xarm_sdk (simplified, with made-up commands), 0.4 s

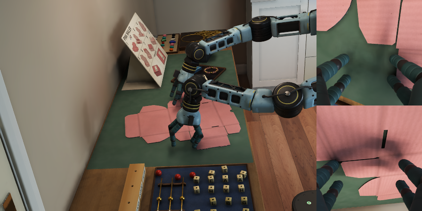R 713 -157 828, 42 18 -89, -17 98 12, 88, tips 18 -53 131, 19 51 131, -19 52 131, -19 -51 131. L 680 172 825, 26 5 -96, -95 -15 -26, 59, tips 19 37 131, 19 -38 131, -19 -38 131, -19 37 131. Base. Camera 585 1425 1640, 12 -88 -46, -99 -7 -11
right.set_servo_cartesian([713.3, -157.1, 828.4, 172.4, 26.1, -173.6])
right.set_gripper_position(669)
right.move_thumb(18.1, -52.6, 130.8)
right.move_index(18.6, 51.5, 131.4)
right.move_middle(-18.6, 51.5, 131.4)
right.move_ring(-18.6, -51.5, 131.4)
left.set_servo_cartesian([679.5, 172.2, 824.7, -164.6, 0.4, -80.6])
left.set_gripper_position(449)
left.move_thumb(18.6, 37.5, 130.9)
left.move_index(18.6, -37.7, 131.4)
left.move_middle(-18.6, -37.8, 131.4)
left.move_ring(-18.6, 37.2, 131.3)
base.move(0.0, 0.0, 0.0)

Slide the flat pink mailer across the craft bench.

right.set_servo_cartesian([648.6, -144.5, 824.1, 172.9, 10.5, -175.5])
right.set_gripper_position(664)
right.move_thumb(18.6, -51.7, 131.2)
right.move_index(18.6, 51.8, 131.0)
right.move_middle(-18.6, 51.8, 131.0)
right.move_ring(-18.6, -51.8, 131.0)
left.set_servo_cartesian([634.4, 184.7, 820.8, -170.0, 0.2, -84.1])
left.set_gripper_position(455)
left.move_thumb(18.6, 37.8, 131.1)
left.move_index(18.6, -38.1, 131.4)
left.move_middle(-18.6, -38.1, 131.4)
left.move_ring(-18.6, 39.1, 130.3)
base.move(-0.1, 0.1, 0.0)
